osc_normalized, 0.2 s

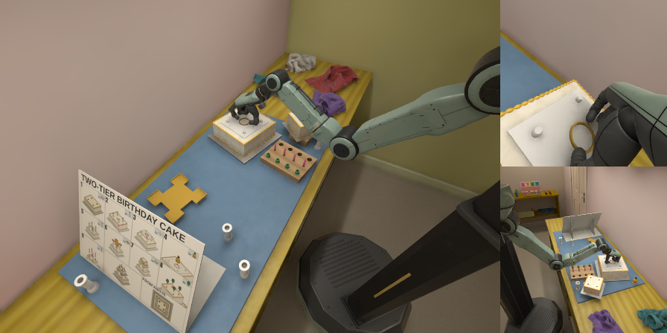R 654 379 106, 2 4 -100, 74 67 4, 31, tips 22 22 130, 22 91 131, 8 54 76, -13 51 68. Base. Camera -168 654 790, 62 -23 -75, -35 -94 -1

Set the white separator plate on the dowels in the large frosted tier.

[0.001, 0.002, 0.037, 0.000, 0.000, 0.000, 0.41, 0.000, 0.000, 0.000, 0.000, 0.000, 0.000, 0.000, 0.000, 0.000, 0.000, 0.000, 0.000, 0.000, 0.000, 0.000]
